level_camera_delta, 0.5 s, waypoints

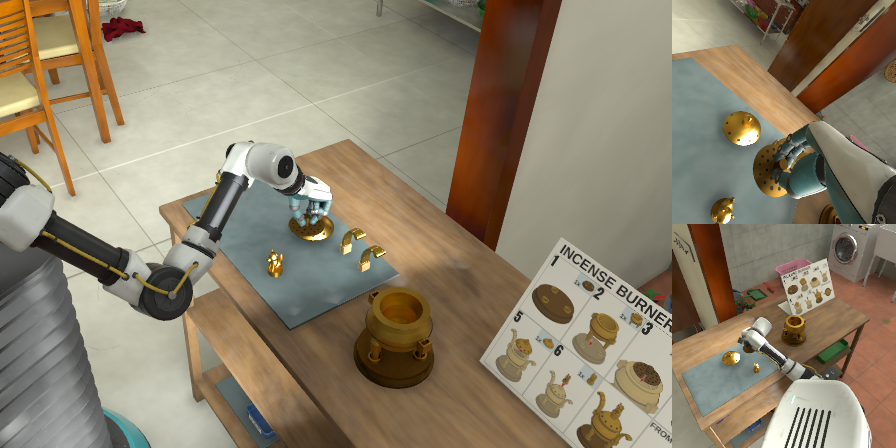R -17 943 1149, -1 100 -1, 76 1 65, 7, tips 15 35 124, 24 58 125, 6 56 125, -10 42 57, -22 41 52. Base. Camera 1088, 3 64 77, 100 -5 0

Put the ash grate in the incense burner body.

R605463389501499499493t502515495i498491497m500494497r500500500l500501499 B500500500
